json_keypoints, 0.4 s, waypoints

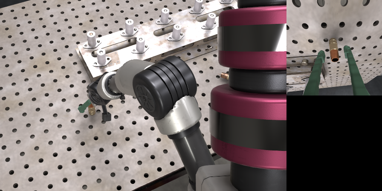R 659 123 52, 44 8 -90, -18 98 0, 58. Camera -20 301 1138, 48 -28 -83, -44 -90 4
{"arm": {"points": [606.9, 113.3, 159.8, 666.5, 85.0, 52.4, 652.2, 161.3, 52.4]}}

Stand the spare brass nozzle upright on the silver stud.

{"arm": {"points": [607.8, 113.3, 140.2, 667.6, 85.0, 32.9, 653.5, 161.3, 32.9]}}
